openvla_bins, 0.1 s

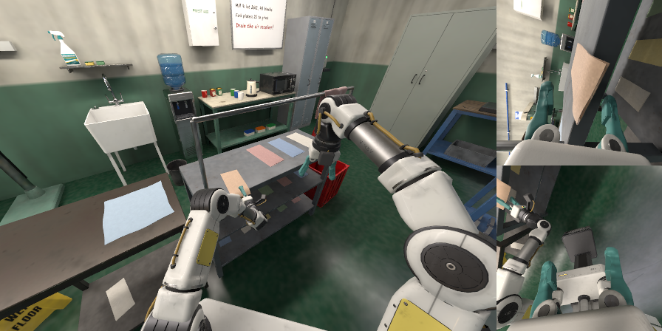R 208 24 503, 0 81 59, 98 12 -17, 72. L -34 153 871, -40 -44 80, 5 86 50, 71. Head 12 36. Camera 1466, 0 -81 -59

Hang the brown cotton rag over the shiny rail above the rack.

128 128 128 128 128 128 255 128 128 128 128 128 128 112 128 128
